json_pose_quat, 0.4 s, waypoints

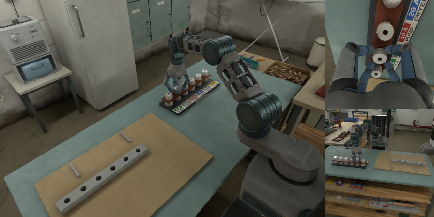R 715 -122 86, 0 0 -100, -82 57 0, 46, tips 0 -32 157, 33 0 157, 0 32 157, -32 0 157. Base. Camera 51 634 771, 56 -53 -64, -72 -69 -4
{"arm": {"position": [0.715, -0.122, 0.086], "rotation": [0.001, -0.463, 0.887, -0.002], "gripper": 0.046, "thumb": [0.000, -0.032, 0.157], "index": [0.033, 0.000, 0.157], "middle": [0.000, 0.032, 0.157], "ring": [-0.032, 0.000, 0.157]}, "base": [0.000, 0.000, 0.000]}

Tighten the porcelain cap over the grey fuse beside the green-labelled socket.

{"arm": {"position": [0.715, -0.122, 0.085], "rotation": [-0.001, -0.456, 0.890, 0.000], "gripper": 0.040, "thumb": [0.000, -0.027, 0.157], "index": [0.028, 0.000, 0.157], "middle": [0.000, 0.027, 0.157], "ring": [-0.028, 0.000, 0.157]}}
